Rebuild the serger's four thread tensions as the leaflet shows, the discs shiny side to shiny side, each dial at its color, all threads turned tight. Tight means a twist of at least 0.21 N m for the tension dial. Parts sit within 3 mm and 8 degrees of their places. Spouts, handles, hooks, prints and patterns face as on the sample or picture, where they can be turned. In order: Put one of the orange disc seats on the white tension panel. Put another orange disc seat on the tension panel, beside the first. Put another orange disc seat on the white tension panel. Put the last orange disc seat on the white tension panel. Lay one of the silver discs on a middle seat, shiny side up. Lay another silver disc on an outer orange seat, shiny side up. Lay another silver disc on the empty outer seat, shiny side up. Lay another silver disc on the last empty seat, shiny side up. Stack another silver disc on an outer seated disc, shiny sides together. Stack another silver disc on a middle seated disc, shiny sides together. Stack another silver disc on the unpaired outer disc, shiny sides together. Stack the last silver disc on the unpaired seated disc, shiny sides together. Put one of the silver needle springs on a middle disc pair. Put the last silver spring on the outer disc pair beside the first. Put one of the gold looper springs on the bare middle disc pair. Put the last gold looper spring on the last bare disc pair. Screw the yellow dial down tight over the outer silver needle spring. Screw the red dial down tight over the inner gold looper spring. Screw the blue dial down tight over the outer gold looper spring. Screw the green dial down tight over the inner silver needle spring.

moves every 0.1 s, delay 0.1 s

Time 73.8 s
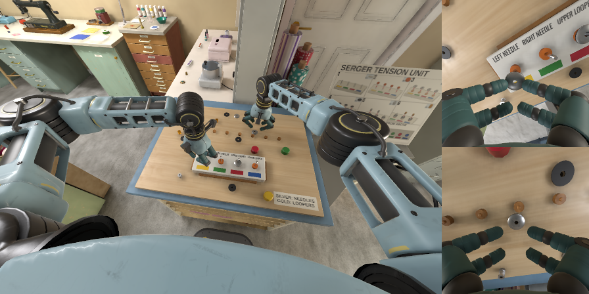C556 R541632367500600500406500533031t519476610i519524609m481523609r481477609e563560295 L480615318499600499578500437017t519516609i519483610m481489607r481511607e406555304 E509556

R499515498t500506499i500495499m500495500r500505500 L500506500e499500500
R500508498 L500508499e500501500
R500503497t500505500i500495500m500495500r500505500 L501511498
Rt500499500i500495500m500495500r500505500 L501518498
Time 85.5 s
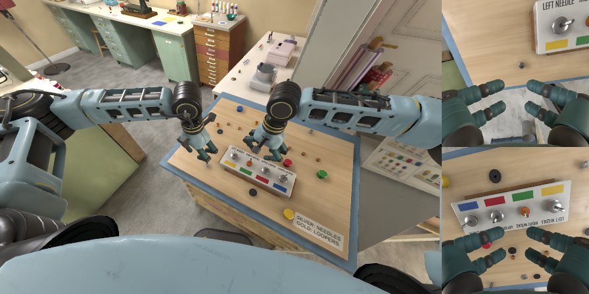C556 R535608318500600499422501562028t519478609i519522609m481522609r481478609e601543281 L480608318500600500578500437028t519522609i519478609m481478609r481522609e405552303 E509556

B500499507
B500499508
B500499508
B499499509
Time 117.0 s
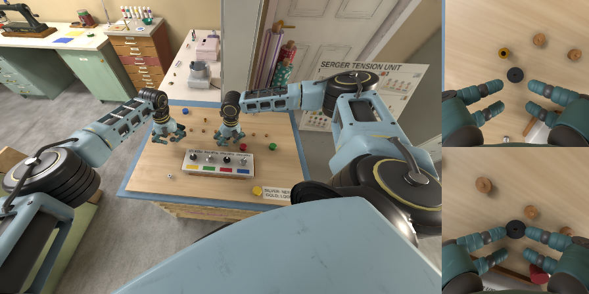C556 R508637350500600500591500542023t519481609i519520609m481517609r481483609e576555326 L445630348500600500597500525031t519524609i519477610m481476609r481523609e426562275 E473556

Rt500503498i500495498m500497498r500503498
R500499499
R500495498i500495498m500497498r500503498
R501488496500498500500t500503499e501494500
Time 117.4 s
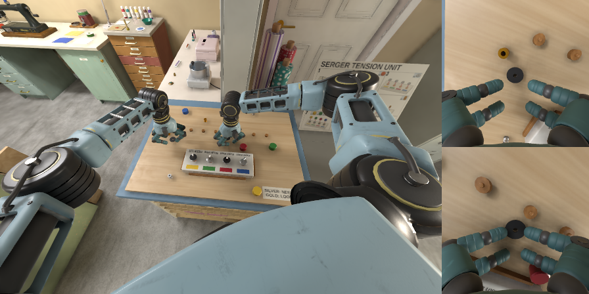C556 R508636350500600500591500542019t519483608i519518608m481515607r481485607e576555325 L445630348500600500597500525031t519524609i519477610m481476609r481523609e426562274 E473556

R505481488500492500500i500497499e509489497
R509474479500486500500t500503499i500496498m500498499r500502499
R514472470500482499500i500495498m500497499r500503499
R517472464500480499500t500504498i500494497r500503499
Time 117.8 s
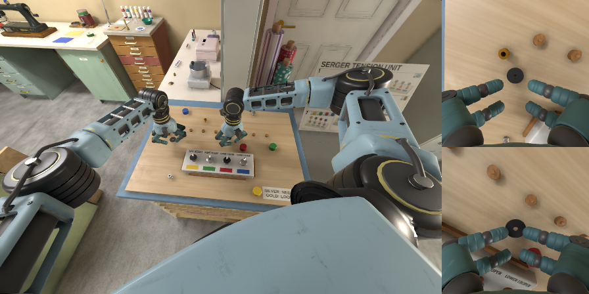C556 R511629344499600500584500554018t519483608i519517608m481513606r481487606e582551323 L445630348500600500597500525031t519524609i519477610m481476609r481523609e426562274 E473556

R519474461500480499500t500505498i500493497m500497499r500503499
R519474461500479500500i500492496m500497499r500503499
R519475461499479500500t500506497i500491495r500503498
R519475460499479499500t500507497i500490494m500497499r500503499
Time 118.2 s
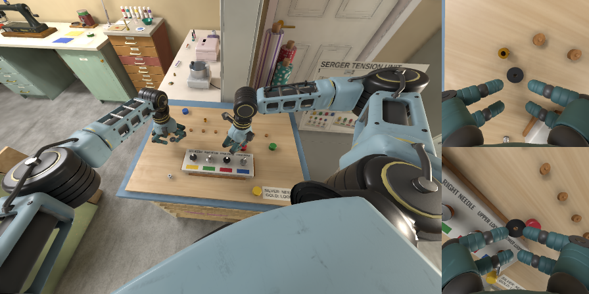C556 R518620331499600501568500573017t519484608i519517609m481509605r481491605e592549317 L445630348500600500597500525031t519524609i519477610m481476609r481523609e426562274 E473556

R519478459499479499500t500507496i500489493m500497498r500503498
R518483460499480499500i500489494m500498499r500502500
R515496469499483499500t500506497i500491495m500500501r500500501
R510507480499487499500t500505498i500492496m500502502r500498502
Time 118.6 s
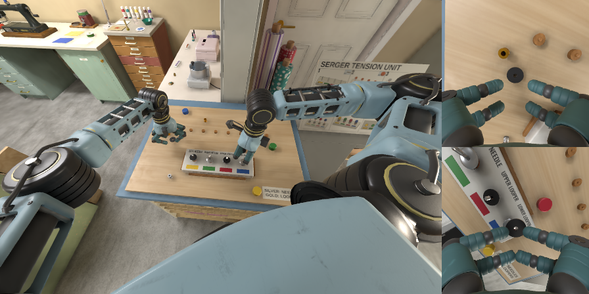C556 R524614319500600501549499587017t519484609i519518609m481508605r481493605e600549310 L445630348500600500597500525031t519524609i519477610m481476609r481523609e426562275 E473556

R504509490t500504498i500493496m500503502r500497502
R501505495i500494496
Rt500503498i500495497m500503501r500497501
Rr500497501
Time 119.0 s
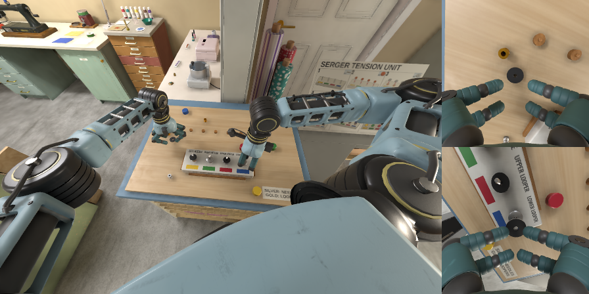C556 R525617316500600500543500590017t519484609i519518609m481510606r481490606e600549309 L445630348500600500597500525031t519524609i519477610m481476609r481523609e426562274 E473556

Rm500502501
Rr500499500
Ri500493496m500499500r500501500
Rt500504498
Rr500502499
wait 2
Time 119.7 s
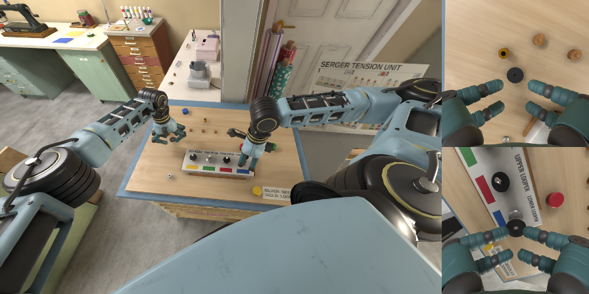C556 R525617316500600500543500590017t519484609i519518609m481511607r481490606e600549309 L445630348500600500597500525031t519524609i519477610m481476609r481523609e426562275 E473556

R500500499t500503498i500494496r500499500 L499509498
R500501499m500501500r500499501 L499518498
R500503499i500494497 L499520498
R499505499 L500515498t500495500i500506499m500505500r500496500
R499508498 L500508498
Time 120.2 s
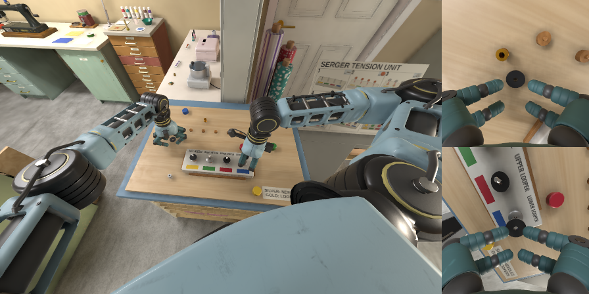C556 R526617316500600500544500590017t519484609i519518609m481511607r481489607e600550309 L445636348500600500597500525030t519523609i519477610m481476609r481523609e429565275 E473556

R499511498 L500503498t500495500m500505500r500495500
R500516498i500494496m500499500 Lt500501500i500501500m500505500r500496500
R500519499 Lt500501500i500499500m500505500r500496500
R500516499 Lt500497499i500504498m500503498r500498499
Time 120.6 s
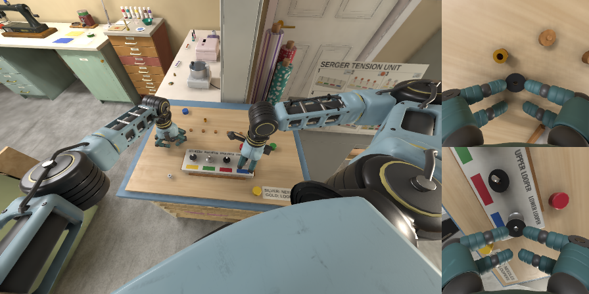C556 R526622316500600500543500590017t519484609i519518609m481511607r481489607e599551310 L445637348500600500597500525023t519520609i519481609m481483609r481517609e429565275 E473556

R499510499i500495498 Li500505498m500502498r500498499
R499504499t500501499i500499499 Lt500496499r500498498
Rt500499500i500501500m500502500r500499500 L500499498m500501499r500498499
R500499499t500496500i500503500m500504500r500497500 L500494498
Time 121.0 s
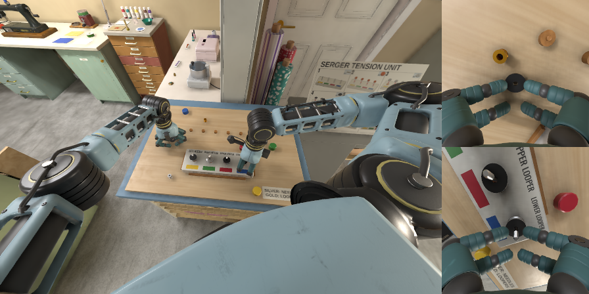C556 R525626316500600500544500590018t519484609i519518610m481511607r481489607e599552310 L445637348500600500597500525019t519518608i519483608m481485607r481515607e429565275 E473556

R500497499t500495500i500505500m500505500r500495500 L501486497500498500500t500497499i500504499m500502500r500498500
R500489499t500497500i500502500m500506501r500493501 L507472494500489500500i500505498m500502499r500498499
R500479499m500506502 L516461488500479500500t500496499i500506498m500503499r500497499
R501464502 L531462480500470500500t500496498i500507497m500503499
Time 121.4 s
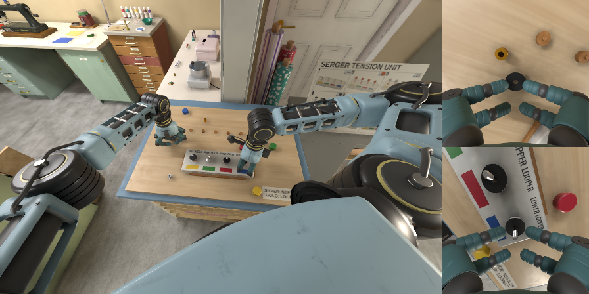C556 R526623316500600500543500590025t519480609i519521610m481517608r481482608e600551309 L448629346500600500593500536017t519517609i519483608m481487606r481513606e424561274 E473556

R503456509r500498501 L545469472500465500500t500495498i500508496m500503499r500497499
R507463526 L554477468500462500500t500494497i500509495m500503499r500497499
R511478542r500499501 L557482467500461499500t500493496i500510494m500503498r500497498
R514495553500500500500 L558485467499460499500m500503498r500497498
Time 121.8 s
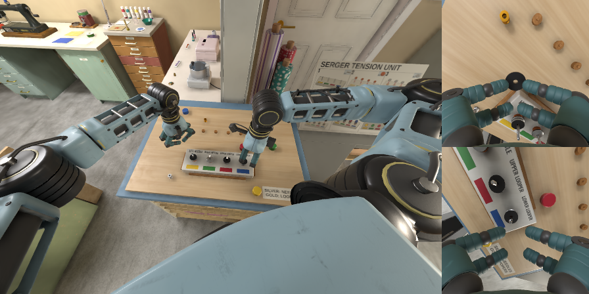C556 R527611322500600500543500590025t519480609i519521610m481519609r481481608e602548307 L462621338499600501574500568017t519517609i519483609m481490605r481510606e421558274 E473556

R515506557e497497504 L558486467499460499500m500502499r500498499e510499502
R516513558 L558487466499461500500m500500501r500500501e521502506
R516515558 L556489467500463500500t500495497i500509495m500499501r500501501e524504506
R516515557 L545496473500470500500t500495498i500508496m500498502r500502502
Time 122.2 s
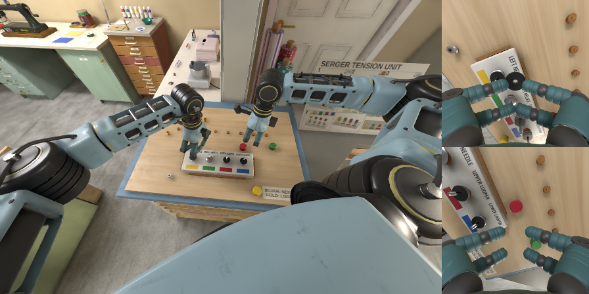C556 R532612342500600499543501590025t519480609i519521610m481520609r481480609e600547309 L482615327499600501534500594017t519516609i519483609m481492605r481508605e427558275 E473556

R516516557 L532503481500479499500t500496498i500507496m500498502
R515515558 L516505489499488499500m500498501r500502501
R515516558 Li500506496m500498501r500502501
R515515558 Lm500498501r500502501
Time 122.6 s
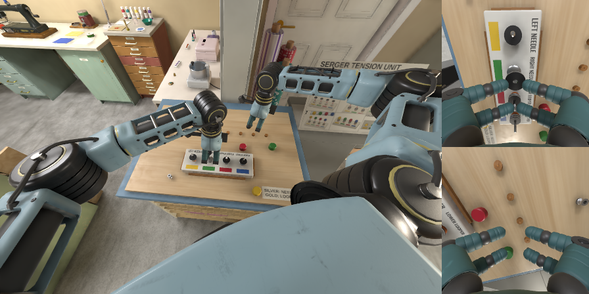C556 R538619365500600499543501590025t519480609i519521610m481520609r481480609e593547315 L493616321500600500509500600017t519516609i519483610m481490606r481510606e430560276 E473556

R516516557
R516517555502499500500 Lt500497498
R515518552 Lt500496498
R511518540
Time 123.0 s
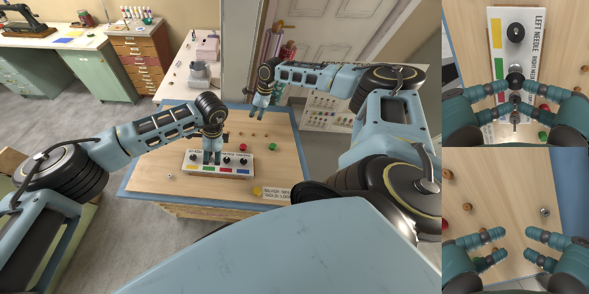C556 R544625385499600499543502590025t519480609i519521610m481520609r481480609e583550322 L493616321500600500509500600017t519516609i519483610m481489607r481511607e431560276 E473556

R507517526 Li500507496m500501500r500499500
R503512512502500499500
L500499498
hold
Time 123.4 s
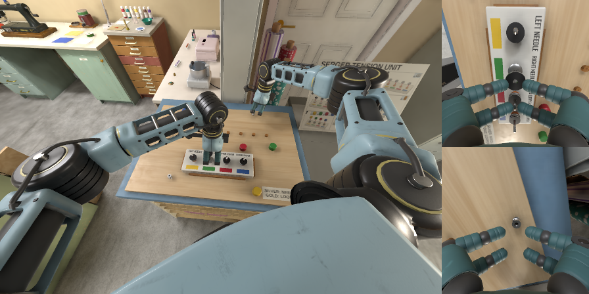C556 R546630392499600499543501590025t519480609i519521610m481520609r481480609e577553325 L493616321500600500509500600017t519516609i519483610m481489607r481511607e431560276 E473556

hold
Li500506496m500499500r500501500
R499499499 Lt500497498
hold
L500500499
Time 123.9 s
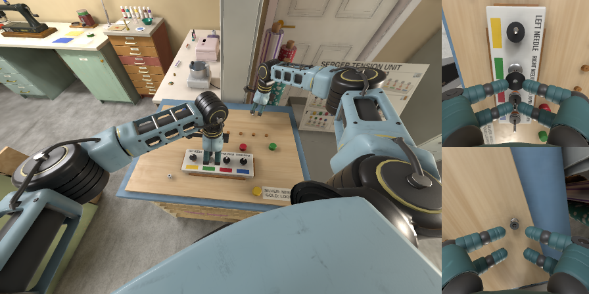C556 R546630392500600500543500590025t519480609i519521610m481520609r481480609e577553325 L493616321500600500509500600017t519517609i519483609m481489607r481511607e431560276 E473556

hold
Lt500496498i500507496m500501499r500499499
hold
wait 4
R500508498 L499500498
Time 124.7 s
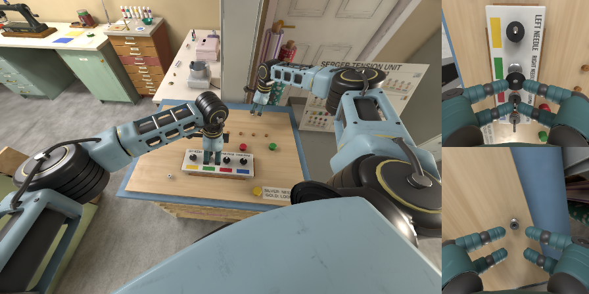C556 R546630392500600500543500590025t519480609i519521610m481520609r481480609e577553325 L493617321500600500509500600017t519517609i519484609m481489606r481511606e431560276 E473556

R500517497 L499501498
R500519497 L499503498
R500515497t500505500i500495499m500495500r500505500 L500505498
L500508498
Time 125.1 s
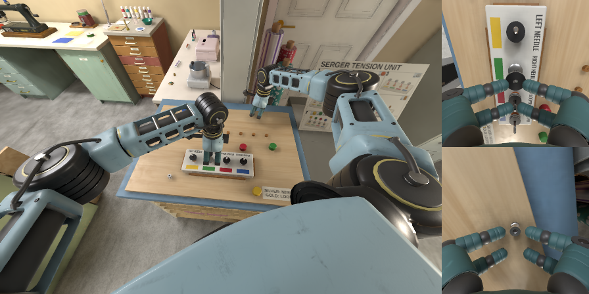C556 R546636392500600500543500590023t519481609i519520609m481519609r481481609e576555325 L493618321500600500509500600017t519517609i519484609m481489606r481511606e431560276 E473556

Rt500505500i500495500m500495500r500505500 L500511498
Rt500505500i500495500m500495500r500505500 L499516499
Rt500504500i500495500r500504500 L499519499
Rt500502498i500497498m500497498r500503498 L499516499
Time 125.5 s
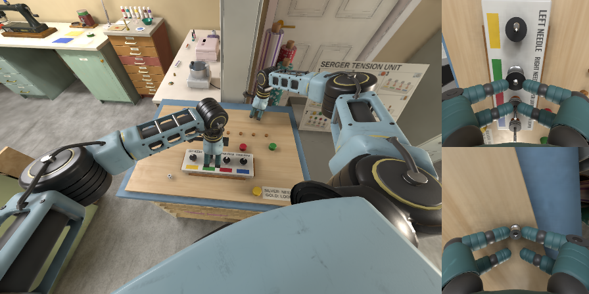C556 R546637392500600500543500590011t519487609i519514609m481513609r481487609e576556325 L493623321500600500509500600017t519517609i519484609m481489606r481511606e431563275 E473556

Rt500505495i500491493m500493494r500508494 L500511498t500497498i500505497
Rt500508493i500488490m500489491r500511491 L500504499t500499499i500502499
Rt500506495i500490492m500492494r500508494 Lt500501500i500499500m500499500r500501500
R499493497t500506497i500490494m500495498r500504498 Lt500504500i500496500m500497500r500503500
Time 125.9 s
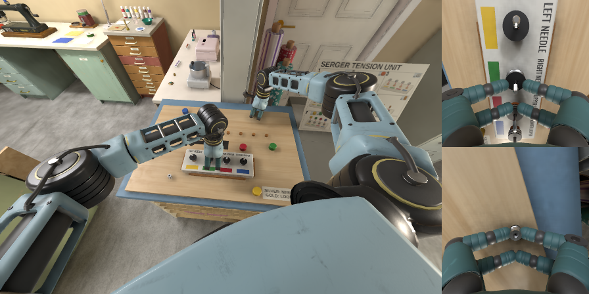C556 R546637392500600500543500590008t519488607i519513607m481506603r481494604e576556325 L493626321500600500509500600017t519517609i519483609m481489606r481511606e432564275 E473556

R497487495500499500500t500506498i500491495m500497500r500503500 L499497498t500505500i500495500m500496500r500504500
R489481484500497500500t500505498m500498500r500502500 L499489498t500502500i500497500m500493501r500507501
R479480471500496500500i500492495 L498479498500502500500m500494502r500506502
R470481459500495500500t500504498i500493496m500499500r500501500 L493469496500513500500m500495502r500505502
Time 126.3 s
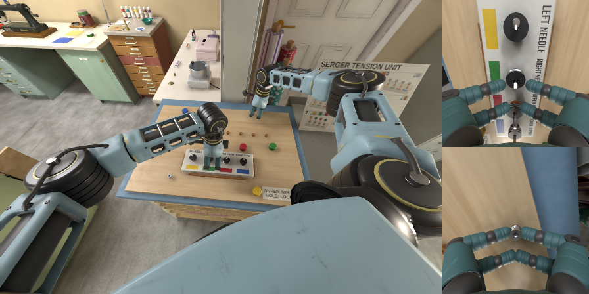C556 R541631386500600501540499592009t519488608i519513608m481506605r481494605e580553324 L493621321500600500511500599025t519520609i519480609m481483608r481517607e431562275 E473556

R465483452500494500500m500500501r500500499 L486465492500526500500
R463485449499493500500t500503498i500494497r500499500e512490494 L473475487500535500500m500498501r500502501
R462486449499493500500t500503498i500495497m500501500 L463490483500539500500
R462487449499493500500t500503499r500499500 L457505481500540500500
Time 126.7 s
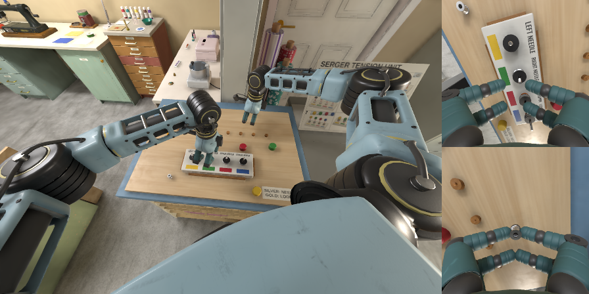C556 R530626371500600501533499594009t519488608i519513609m481507606r481492606e585549321 L485614317500600500545500589024t519520609i519480609m481480609r481520609e421558274 E473556

R462487449499493500500m500501500 L456512480500540500500
R463487448499493500500 L456516480499540501500
R463487448499493500500t500503498 L457516480499540501500
R462487448499493501500 L457516480499540501500
